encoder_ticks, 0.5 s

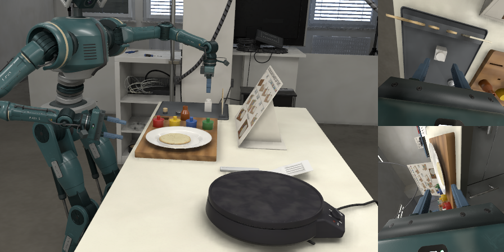R joints -37 44 -5 130 46 -6 74, 362 -197 921, 83 51 -24, -20 -12 -97, 50. L joints 99 68 -110 86 -86 79 -143, 470 441 970, 0 0 -100, 34 -94 0, 53. Torso joints 443. Base. Camera 1208 -1494 1432, -38 87 -30, 91 41 3
1624,2548,1987,3526,2566,1979,2894,50,3177,2820,800,3030,1071,2951,422,53,443,0,0,2048

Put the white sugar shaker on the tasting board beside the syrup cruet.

1624,2548,1987,3527,2566,1978,2894,50,3150,2816,795,3019,1063,2921,417,54,443,0,0,2048
